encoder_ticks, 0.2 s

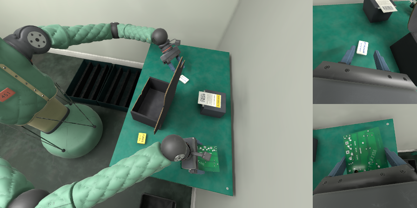R joints 84 10 -75 64 -123 65 33, 1074 116 66, 60 24 -77, 37 -93 0, 105. L joints 25 64 -8 109 -112 63 5, 806 534 66, 74 -24 -62, -31 -95 0, 56. Torso joints 458. Base. Camera 937 -53 733, -20 42 -88, 90 44 1
3002,2166,1194,2777,651,2784,2423,105,2336,2778,1954,3291,772,2765,2103,56,458,0,0,2048

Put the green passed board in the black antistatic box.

3022,2164,1202,2774,665,2803,2416,100,2336,2778,1954,3291,772,2765,2103,56,459,0,0,2048
